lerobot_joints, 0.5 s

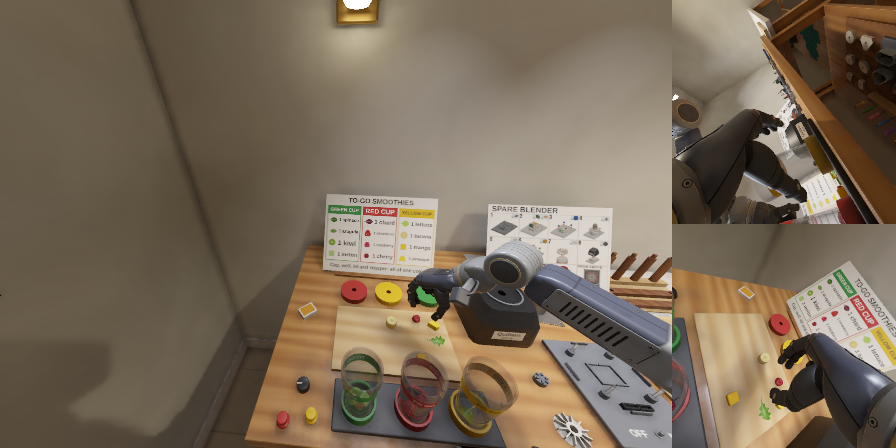R joints 56 86 -83 97 89 -61 -2, 517 -176 157, -1 0 -100, 74 67 -1, 39, tips 15 20 125, 24 74 125, 6 74 125, -10 41 65, -22 40 58. L joints -51 22 -53 83 -61 -69 -4, 281 -256 66, 98 1 -18, -1 100 0, 96, tips 15 12 123, 21 -106 124, 4 -106 125, -13 -107 122, -27 -102 104. Torso joints 608. Base. Camera 123 6 614, 86 8 -50, 9 -100 0
{"right_j1.pos": 56.3, "right_j2.pos": 86.1, "right_j3.pos": -82.8, "right_j4.pos": 97.1, "right_j5.pos": 88.6, "right_j6.pos": -61.1, "right_j7.pos": -1.9, "right_grip.pos": 40, "right_thumb_x.pos": 14.9, "right_thumb_y.pos": 20.0, "right_thumb_z.pos": 124.5, "right_index_x.pos": 23.6, "right_index_y.pos": 73.6, "right_index_z.pos": 125.4, "right_middle_x.pos": 6.1, "right_middle_y.pos": 73.6, "right_middle_z.pos": 125.3, "right_ring_x.pos": -10.2, "right_ring_y.pos": 40.8, "right_ring_z.pos": 65.3, "right_little_x.pos": -22.0, "right_little_y.pos": 40.1, "right_little_z.pos": 58.4, "left_j1.pos": -51.2, "left_j2.pos": 21.9, "left_j3.pos": -53.1, "left_j4.pos": 83.4, "left_j5.pos": -61.2, "left_j6.pos": -68.8, "left_j7.pos": -4.3, "left_grip.pos": 100, "left_thumb_x.pos": 14.6, "left_thumb_y.pos": 12.0, "left_thumb_z.pos": 123.0, "left_index_x.pos": 21.1, "left_index_y.pos": -105.8, "left_index_z.pos": 124.2, "left_middle_x.pos": 4.2, "left_middle_y.pos": -106.3, "left_middle_z.pos": 125.4, "left_ring_x.pos": -12.7, "left_ring_y.pos": -106.5, "left_ring_z.pos": 121.8, "left_little_x.pos": -27.5, "left_little_y.pos": -101.5, "left_little_z.pos": 103.8, "t1.pos": 607.8, "forward.pos": 0.0, "left.pos": 0.0, "turn_left.pos": 0.0}

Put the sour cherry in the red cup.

{"right_j1.pos": 49.2, "right_j2.pos": 80.1, "right_j3.pos": -89.3, "right_j4.pos": 83.1, "right_j5.pos": 78.0, "right_j6.pos": -52.7, "right_j7.pos": 3.4, "right_grip.pos": 40, "right_thumb_x.pos": 15.1, "right_thumb_y.pos": 20.1, "right_thumb_z.pos": 124.5, "right_index_x.pos": 23.6, "right_index_y.pos": 73.7, "right_index_z.pos": 125.3, "right_middle_x.pos": 6.0, "right_middle_y.pos": 73.6, "right_middle_z.pos": 125.3, "right_ring_x.pos": -10.3, "right_ring_y.pos": 39.8, "right_ring_z.pos": 65.8, "right_little_x.pos": -21.1, "right_little_y.pos": 39.3, "right_little_z.pos": 59.1, "left_j1.pos": -51.3, "left_j2.pos": 21.9, "left_j3.pos": -53.1, "left_j4.pos": 83.3, "left_j5.pos": -61.3, "left_j6.pos": -68.9, "left_j7.pos": -4.3, "left_grip.pos": 100, "left_thumb_x.pos": 14.7, "left_thumb_y.pos": 11.7, "left_thumb_z.pos": 123.3, "left_index_x.pos": 20.7, "left_index_y.pos": -105.6, "left_index_z.pos": 124.0, "left_middle_x.pos": 4.2, "left_middle_y.pos": -106.2, "left_middle_z.pos": 125.3, "left_ring_x.pos": -12.8, "left_ring_y.pos": -106.6, "left_ring_z.pos": 121.7, "left_little_x.pos": -28.1, "left_little_y.pos": -104.5, "left_little_z.pos": 101.9, "t1.pos": 607.5, "forward.pos": 0.0, "left.pos": 0.0, "turn_left.pos": 0.0}
